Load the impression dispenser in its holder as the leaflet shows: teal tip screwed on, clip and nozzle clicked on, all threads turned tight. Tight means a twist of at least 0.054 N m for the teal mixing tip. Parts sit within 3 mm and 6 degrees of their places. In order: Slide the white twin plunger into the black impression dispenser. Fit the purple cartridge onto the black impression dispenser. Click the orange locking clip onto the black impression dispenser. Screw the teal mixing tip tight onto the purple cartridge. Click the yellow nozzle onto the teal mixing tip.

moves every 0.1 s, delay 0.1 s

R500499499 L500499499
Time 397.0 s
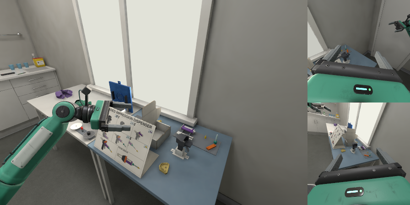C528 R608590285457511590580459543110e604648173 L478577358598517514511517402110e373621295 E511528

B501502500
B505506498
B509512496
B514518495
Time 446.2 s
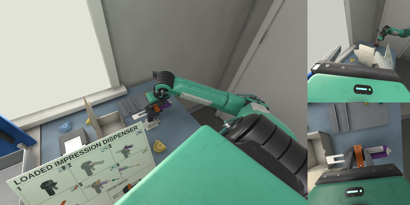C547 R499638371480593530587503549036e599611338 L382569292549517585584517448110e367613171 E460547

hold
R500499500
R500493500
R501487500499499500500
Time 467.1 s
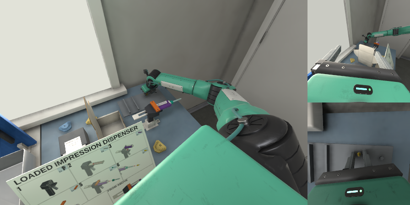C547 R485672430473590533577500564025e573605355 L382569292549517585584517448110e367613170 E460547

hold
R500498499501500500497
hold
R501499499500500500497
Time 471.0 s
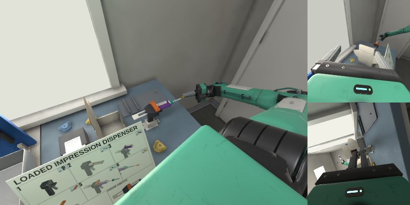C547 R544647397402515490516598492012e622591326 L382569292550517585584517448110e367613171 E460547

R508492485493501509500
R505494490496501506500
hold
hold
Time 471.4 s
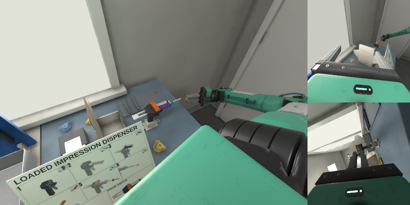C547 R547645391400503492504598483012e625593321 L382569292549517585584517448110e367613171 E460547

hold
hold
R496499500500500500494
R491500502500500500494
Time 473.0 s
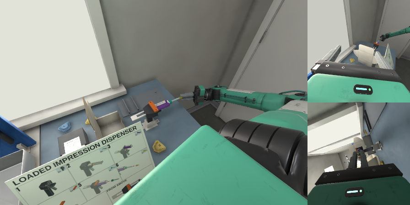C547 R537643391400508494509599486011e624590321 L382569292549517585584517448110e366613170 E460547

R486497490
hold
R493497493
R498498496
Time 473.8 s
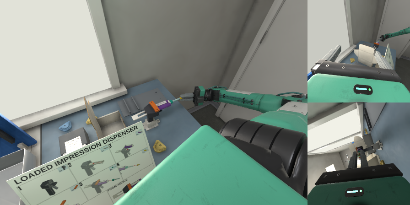C547 R538644391400505492506599484011e624593322 L382569292549517585584517448110e367613171 E460547

R502502500499500502500
hold
hold
R500499499
R500499499500500500533
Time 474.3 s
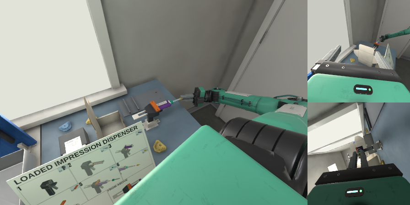C547 R538645392400502492504598483011e623596322 L382569292549517585584517448110e367613171 E460547

hold
hold
hold
R500498498
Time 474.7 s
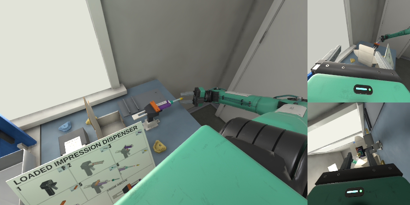C547 R538645392400502491504598483044e623596322 L382569292549517585584517448110e367613171 E460547

R506498496
R514496493500500500540
R524491487500500500540e512479494
R529483483500500500540e516474489
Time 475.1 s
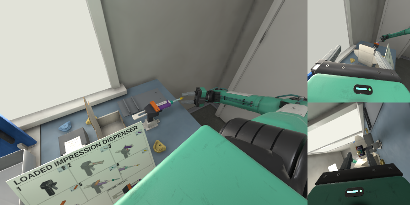C547 R541645391400502492504598483048e624594321 L382569292549517585584517448110e367613171 E460547

R525471481500500500540e519482477
R517464482e518495469
R511469486e513504470
R506479491e506510479
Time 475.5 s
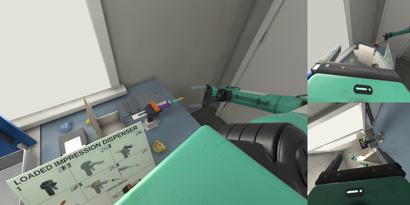C547 R551635384400503492504598482110e632587312 L382569292550517585584517448110e367613171 E460547

R502489496e502508490
hold
hold
hold
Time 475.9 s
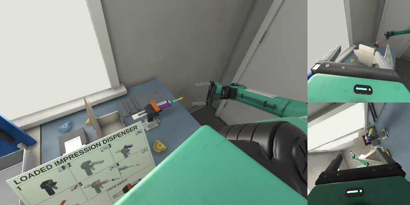C547 R552629382400503492504598482110e634589306 L382569293550517585584517448110e367613171 E460547

hold
hold
hold
hold
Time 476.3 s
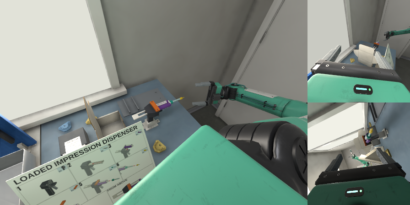C547 R552629382400502492504598482110e634589306 L382569292549517585584517448110e367613171 E460547

hold
hold
hold
hold
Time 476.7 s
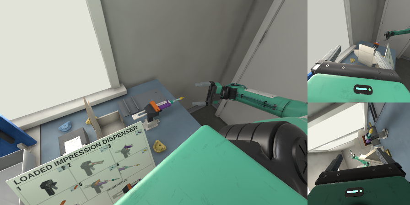C547 R552629382400502492504598482110e634589306 L382569292549517585584517448110e367613171 E460547

done
